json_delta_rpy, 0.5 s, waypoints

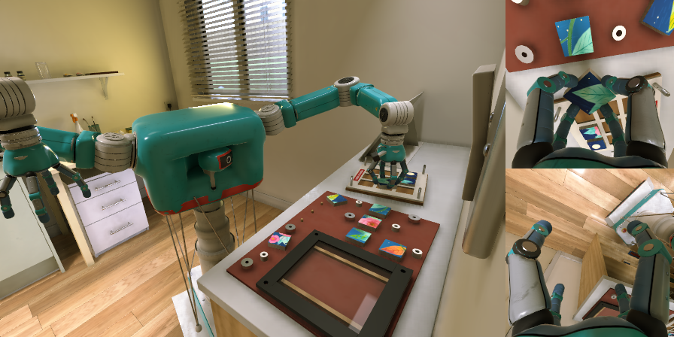R 272 -410 233, 0 1 -100, 0 100 1, 120, tips 0 -67 123, 66 0 123, 0 66 123, -66 0 123. L 446 457 88, 0 -1 -100, -60 -80 1, 45, tips 0 29 123, 29 0 123, 0 -29 123, -29 0 123. Base. Camera 899 -249 472, -82 42 -38, 49 87 -8

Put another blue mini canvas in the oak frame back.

{"right": {"position": {"x": -0.5, "y": -0.4, "z": 0.1}, "rotation": {"roll": -0.3, "pitch": -0.1, "yaw": 0.0}, "thumb": {"thumb_x": 0.0, "thumb_y": -0.2, "thumb_z": -0.3}, "index": {"index_x": -0.1, "index_y": 0.0, "index_z": 0.1}, "middle": {"middle_x": 0.0, "middle_y": -0.1, "middle_z": 0.1}, "ring": {"ring_x": 0.1, "ring_y": 0.0, "ring_z": 0.1}}, "left": {"position": {"x": -0.1, "y": 107.8, "z": -28.6}, "rotation": {"roll": 0.7, "pitch": -0.2, "yaw": -25.5}, "grip": 0.24, "thumb": {"thumb_x": 0.0, "thumb_y": -10.5, "thumb_z": -3.5}, "index": {"index_x": -16.7, "index_y": 0.0, "index_z": -6.3}, "middle": {"middle_x": 0.0, "middle_y": 15.7, "middle_z": -6.2}, "ring": {"ring_x": 16.0, "ring_y": 0.0, "ring_z": -6.3}}, "base": {"forward": -0.2, "left": 0.1, "turn_left": -0.1}}
